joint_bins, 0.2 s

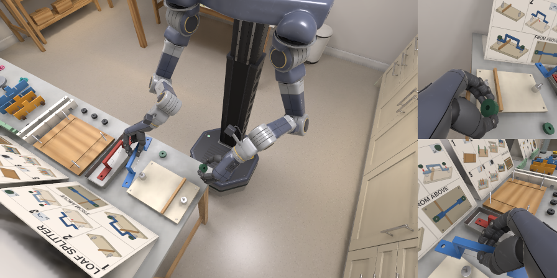R joints 19 32 -57 100 -22 -101 117, 554 -147 139, 59 16 -79, 28 -96 1, 9, tips 15 33 124, 24 57 125, 6 57 126, -10 43 56, -22 42 51. L joints 67 27 -71 112 46 -70 49, 478 112 142, 3 -74 -67, -97 -19 17, 22, tips 15 -29 124, 23 -65 125, 5 -66 125, -10 -43 56, -22 -42 51. Torso joints 626. Base. Camera 763 292 847, -48 -27 -84, -50 87 1

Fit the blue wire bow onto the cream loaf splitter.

140 127 118 134 140 147 113 0 128 128 128 128 128 128 128 128 128 128 128 128 128 128 128 128 129 128 128 128 128 129 19 128 128 128 128 128 128 128 128 128 128 128 128 128 128 128 127 128 128 128
